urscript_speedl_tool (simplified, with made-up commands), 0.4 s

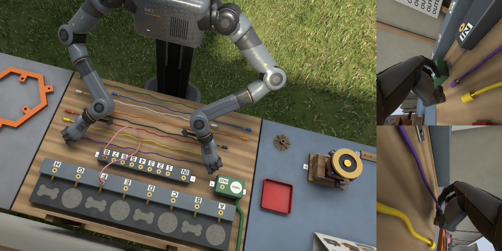R -430 1215 426, -75 65 10, -30 -20 -93, 2, tips 17 32 107, 25 56 109, 6 45 64, -13 42 56. L 227 1184 300, 55 82 -15, 1 17 99, 10, tips 17 -27 107, 26 -65 108, 6 -43 75, -13 -40 67. Base. Camera 1236, 8 92 37, 100 -9 0

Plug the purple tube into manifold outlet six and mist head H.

right: speedl(in_tool([0.011, -0.003, 0.025, 0.00, 0.00, 0.00]), a=5)
right: rq_move(255)
right: set_thumb([0.000, 0.000, 0.000])
right: set_index([0.000, 0.000, 0.000])
right: set_middle([0.000, 0.000, 0.000])
right: set_ring([0.000, 0.000, 0.000])
left: speedl(in_tool([0.000, 0.000, 0.000, 0.00, 0.00, 0.00]), a=5)
left: rq_move(227)
left: set_thumb([0.000, 0.000, 0.000])
left: set_index([0.000, 0.000, 0.000])
left: set_middle([0.000, 0.000, 0.000])
left: set_ring([0.000, 0.000, 0.000])
set_base([0.000, 0.000, 0.000])
